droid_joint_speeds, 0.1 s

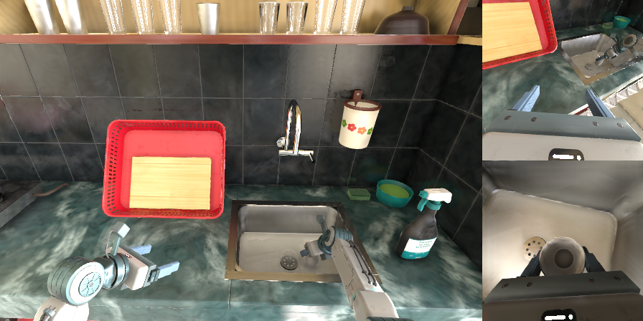R joints 45 4 34 19 -50 149, 828 -253 68, 50 18 -85, 34 -94 0, 70. L joints 7 18 125 38 -76 167, 573 226 322, 71 -41 -57, -50 -87 0, 92. Torso joints 830. Head 2 29. Camera 146 3 850, 87 3 -49, 3 -100 0

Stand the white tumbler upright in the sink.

[0.00, 0.00, -0.02, 0.00, 0.02, -0.01, 0.39, -0.01, 0.00, 0.00, 0.00, 0.01, -0.01, 0.17, 0.006, 0.00, 0.00]
